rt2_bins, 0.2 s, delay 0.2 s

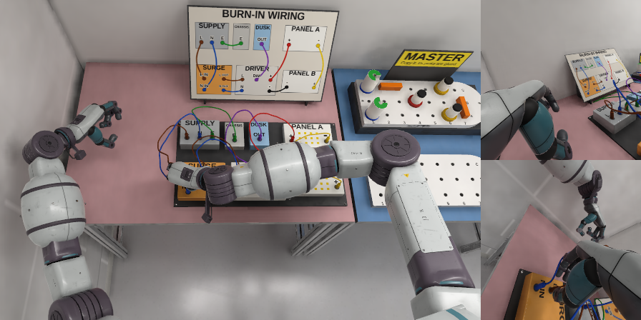R 655 167 102, 31 -13 -94, 60 80 8, 24, tips 21 36 154, 33 80 155, 9 81 154. L 860 344 152, 8 -53 -85, -86 40 -32, 27, tips 24 -25 133, 25 -92 136, 9 -54 93. Base. Camera 216 198 1201, 38 -18 -91, -28 -96 7

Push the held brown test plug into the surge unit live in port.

0 121 128 144 128 128 128 203 128 128 128 128 128 128 128 128 128 128 128 128 128 128 128 196 128 128 128 128 128 128 128 128 128 128 128 128
